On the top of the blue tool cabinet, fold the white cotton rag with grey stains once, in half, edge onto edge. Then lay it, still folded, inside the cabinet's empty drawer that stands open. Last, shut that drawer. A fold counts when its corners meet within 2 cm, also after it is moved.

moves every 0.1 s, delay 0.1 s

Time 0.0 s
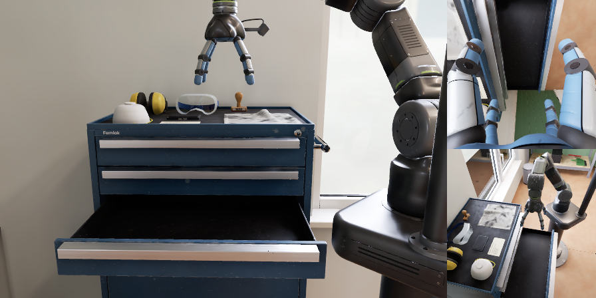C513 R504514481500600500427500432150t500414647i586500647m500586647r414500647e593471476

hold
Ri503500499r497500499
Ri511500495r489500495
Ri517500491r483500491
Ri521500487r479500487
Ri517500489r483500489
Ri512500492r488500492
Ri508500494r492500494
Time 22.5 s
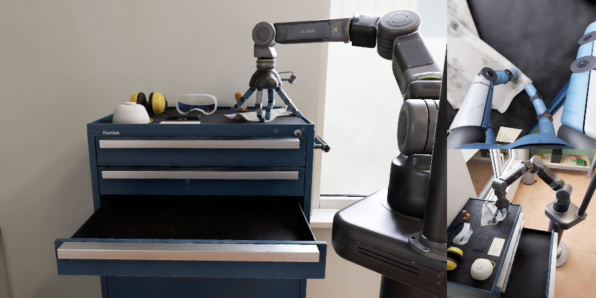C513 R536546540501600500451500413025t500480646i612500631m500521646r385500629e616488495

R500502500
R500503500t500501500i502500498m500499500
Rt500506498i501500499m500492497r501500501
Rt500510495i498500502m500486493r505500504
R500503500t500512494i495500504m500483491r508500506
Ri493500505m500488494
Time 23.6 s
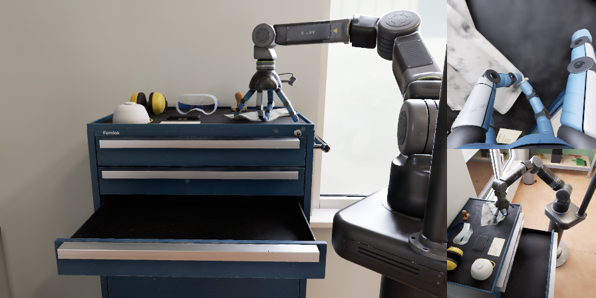C513 R536548540501600500451500413002t500489643i601500640m500508641r399500639e616488495

Rt500498501i495500503m500503502
Rt500497502i498500501m500504503
R500503500t500500501i501500499m500499500r499500500
Rt500503499i500500499m500495497r501500501
Rt500506498i498500501m500491495r503500502
Rt500506497i496500502m500490494
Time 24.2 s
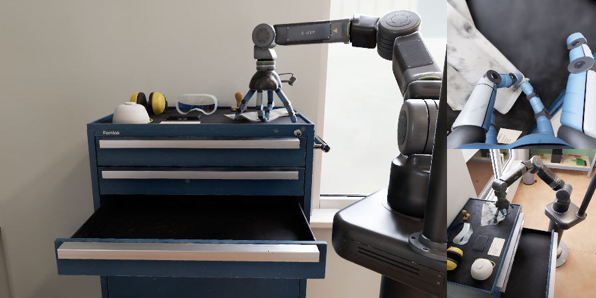C513 R536548540500600501451501413003t500490643i595500642m500509643r404500642e616488495

Ri496500502
Ri496500502r503500501
hold
Rr503500501
R500504500r505500502
hold
R500503500
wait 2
R500499501m500490495
R499496502
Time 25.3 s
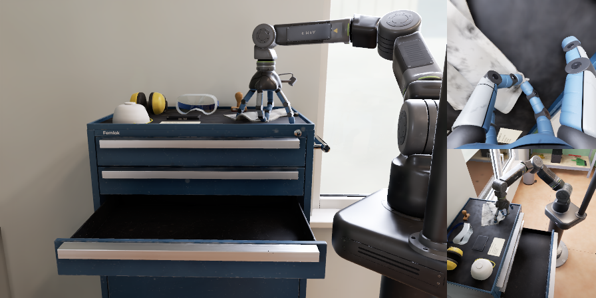C513 R536548540500600501451501413002t500491642i590500645m500509642r407500644e617488495

R498490504
R496484506499499500500t500506497m500489494
R492477511499498500500
R489473517499496500500
R484471523500493500500
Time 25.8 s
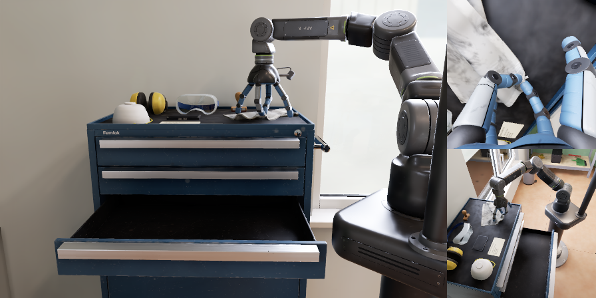C513 R535542542500600500452500412002t500491643i590500645m500509643r410500645e614488496

R482472527500490500500
R480476529501487500500
R480482529501485500500
R482488527502481501500
R484494525503478502500
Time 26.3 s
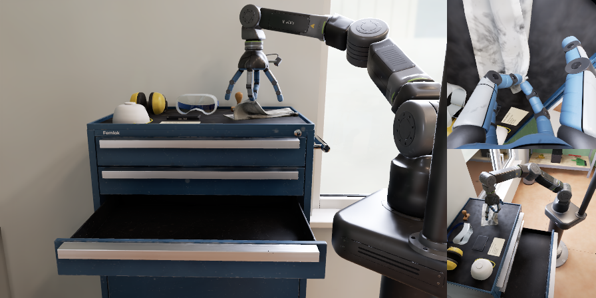C513 R527532554500600500468500405002t500491643i590500645m499509643r410500645e597492498

R486499522505476502500
R487504520507474502500
R488506518508473503500
R488508518509472503500
R488510518509472502500
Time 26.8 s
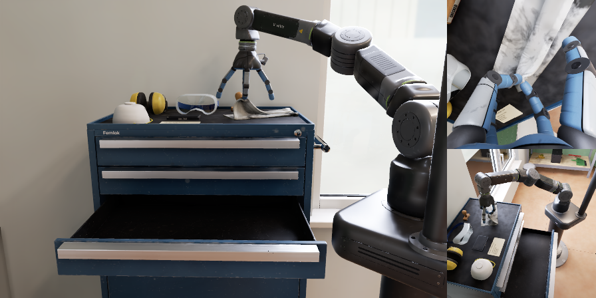C513 R521532563496600507503507400002t500491643i590500645m499509643r410500645e587497499

R488511518509473501500
R489513517508473500500
R489515516507474500500
R491515514506477500500
R492514511505481500500
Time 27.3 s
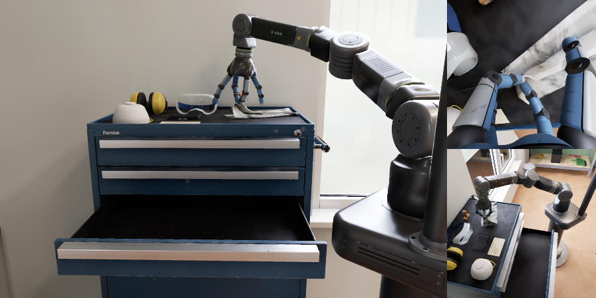C513 R516537570490598515541518410002t500491643i590500645m498508643r410500645e587500500

R495511507504486499500
R497508505503491499500
hold
hold
hold
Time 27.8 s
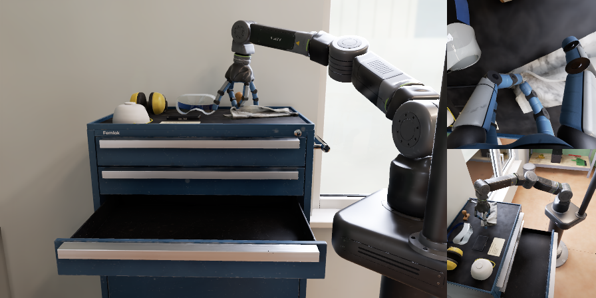C513 R515541573488598518555521419001t500491643i590500645m497508643r410500645e587502501

R500500500
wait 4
Rt500506497r499500500
Rt500501499i507500496m503496497r492500497
Rt500493502i516500491m503506502r486500492
Rt500488503i518500489m502513503r483500489
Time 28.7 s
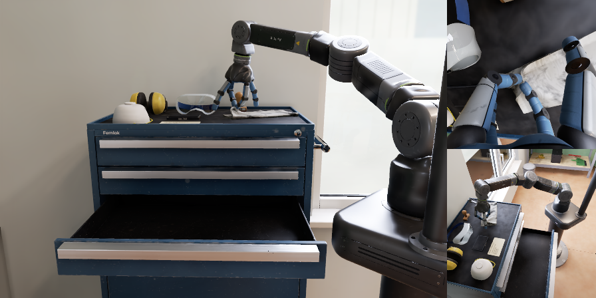C513 R515541573488598518555522419002t500491643i591500645m498508643r408500644e587502501

Rt500488503i516500489m501514504r487500491
Rt500493502i512500491m500509503r489500492
Rt500498501r493500494
Rr494500495
Rt500497500m500504500
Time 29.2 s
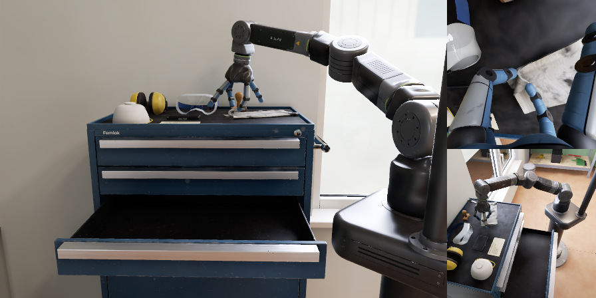C513 R515541573488598518555522419027t500478647i613500631m500521646r390500633e587502501

R499498500t500491500m500509500
R499495500500499501500t500491500m500510500
R500489500501498501500m500507500
R503483501502496501500
R510477502503492500500
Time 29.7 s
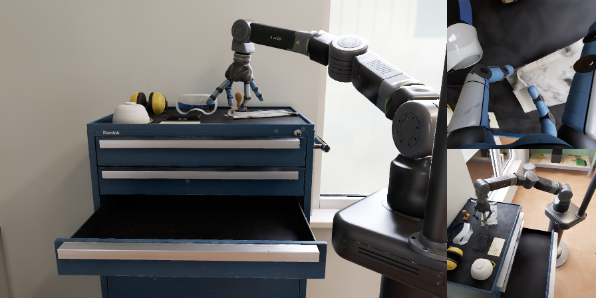C513 R514540573488598518555522420045t500469647i615500629m500530647r385500629e587502501

R517473502503487498500
R526473503503481496500
R531476503503475493500
R534483504502469491500
R534489504501464490500
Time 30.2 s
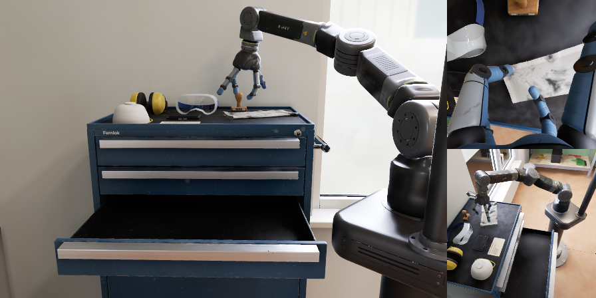C513 R520530574487597520568524431046t500469647i615500629m500531647r385500629e591498500

R534495505500462490500
R535498505500460490500
R534500504500460490500
R534501504499460491500
R534506504497463492500
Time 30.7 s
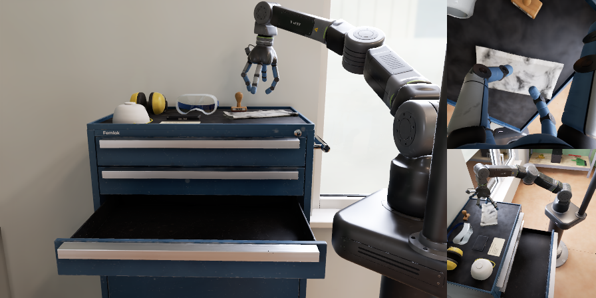C513 R535527575491598516596513475046t500469647i615500629m500531647r385500629e597497501

R534510505496467493500
R533515505495474494500
R530518504494481495500
R524518503495488496500
R517514502496493497500
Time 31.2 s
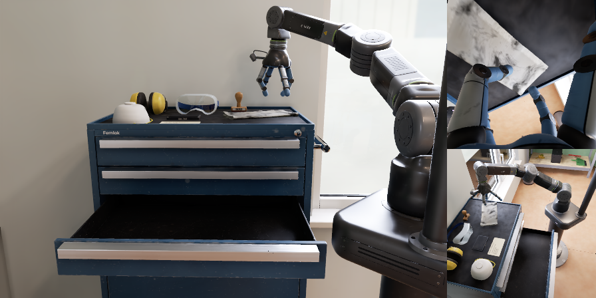C513 R550531577496600507597502525046t500469647i615500629m500531647r385500629e603499503

R509509501
hold
hold
hold
hold
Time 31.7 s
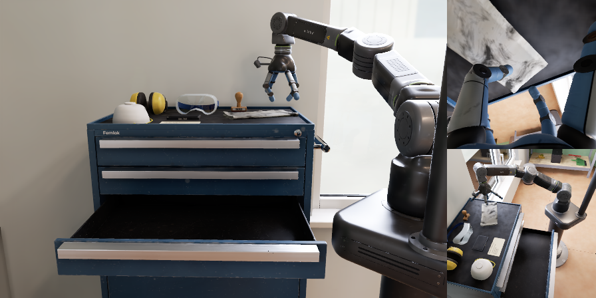C513 R555535578499600503595500531046t500469647i615500629m500531647r385500629e604501504

R500504500499501500500
R500508500
R500516500498501499500
R500521500498501499500
R500522500498500499500
R500520500498500499500
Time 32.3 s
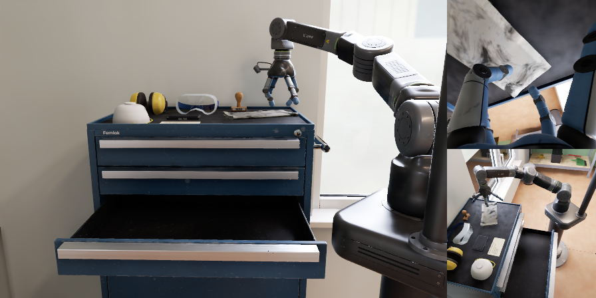C513 R555540578499600501596500530046t500469647i615500629m500531647r385500629e605502504

R500515500
R500510500
R500505500
hold
hold
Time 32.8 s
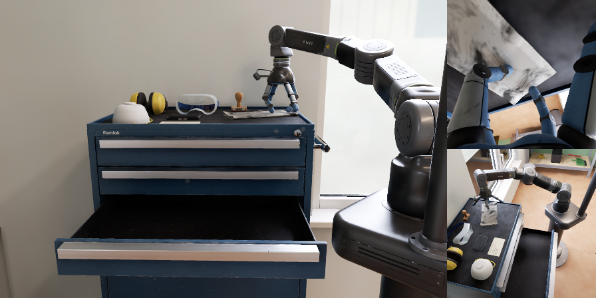C513 R555545578500600500595500530046t500469647i615500629m500531647r385500629e606504506

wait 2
R500502500
R500503500t500503500m500497500
R500504500t500503499m500496499r501500501
R500504500t500508497i497500502m500489496r504500503
R500504500t500513495i494500505m500482493r506500505
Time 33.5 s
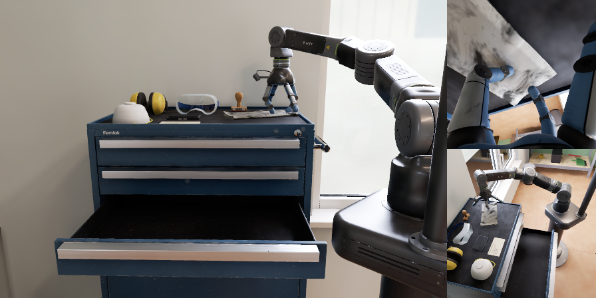C513 R555546577500600500595500530041t500471646i615500629m500529646r386500629e607505506

Rt500512495i494500505m500483493r506500505
R500502500t500509497i494500505r506500505
R500502500t500503500i494500505m500497500r506500505
R500502500t500499502i493500505m500503503r507500505
R500502500t500497503i493500505m500505504r507500504
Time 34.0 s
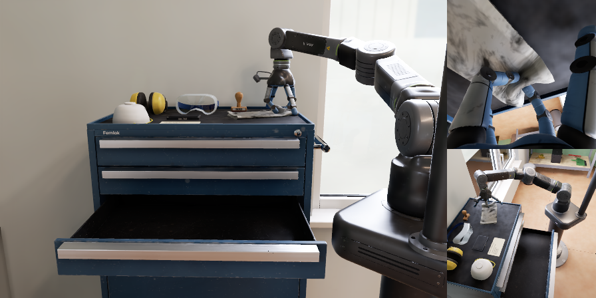C513 R555547577500600500595500530012t500484642i607500636m500512640r393500635e607505506

R500502500i497500502m500505504r507500504
R500503500t500497502m500505503r505500503
Ri502500498r500500501
Rt500497502i503500498m500504502r497500498
Rt500496503i505500496m500505503r494500496
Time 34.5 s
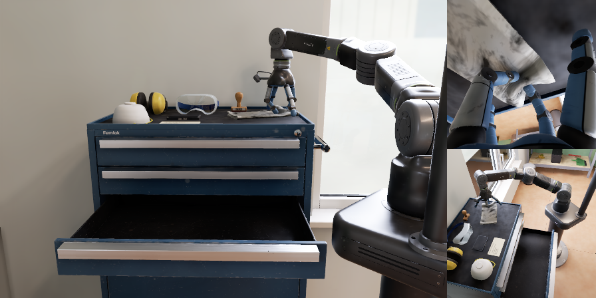C513 R555547577500600500595500530016t500483643i602500639m500516643r400500640e607505506

Ri512500491r485500489
Rt500495503m500506503
Rt500500501i506500495m500498500r493500494
Rt500505498i498500501m500491496r501500501
Rt500508496i494500505m500487494r506500505
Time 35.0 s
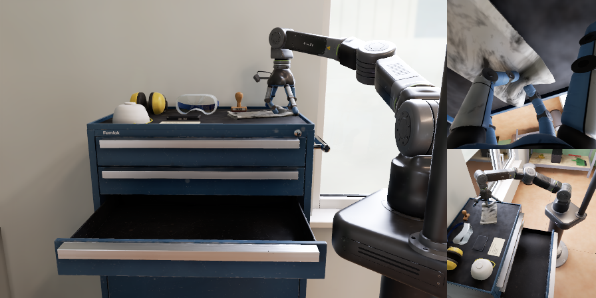C513 R555547577500600500596500530016t500484644i612500631m500516644r388500632e607505506

Rt500508496i493500505m500488494r506500505
Ri495500504m500491496r507500505
Rt500505498i496500502r506500504
R500503500i499500501r504500503
Rr505500503
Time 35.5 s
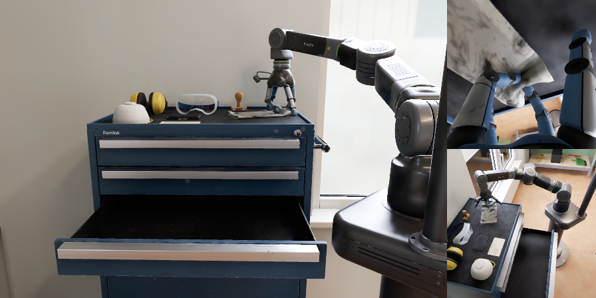C513 R555547577500600500595500530007t500487643i601500640m500510642r398500639e607505506

R500504500t500506498i496500502m500491496
Ri498500501r502500501
Ri498500501r503500501
Ri497500502m500490495r503500502
Rt500506497i496500502r504500502
Rr504500502
